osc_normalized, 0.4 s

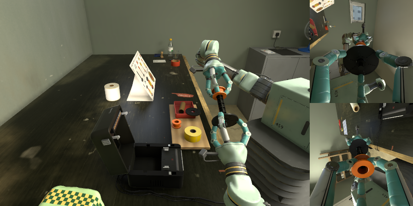R 374 -141 1138, 29 81 -51, -63 -24 -74, 29, tips 0 -19 146, 20 13 146, -20 12 146. L 421 -26 1081, -34 -84 42, 60 15 79, 80, tips 0 47 146, 42 -25 146, -42 -25 146. Base. Camera 824 402 1456, -28 -83 -48, -94 33 -1

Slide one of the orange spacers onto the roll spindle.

[0.005, 0.003, 0.000, 0.011, 0.000, -0.001, 0.81, 0.000, 0.000, 0.000, 0.000, 0.000, 0.000, 0.000, 0.000, 0.000, 0.000, 0.000, 0.000, 0.000, 0.000, 0.000, 0.08, 0.000, 0.000, 0.000, 0.000, -0.002, -0.007, -0.005, -0.002, 0.006, 0.000, 0.000, 0.000]
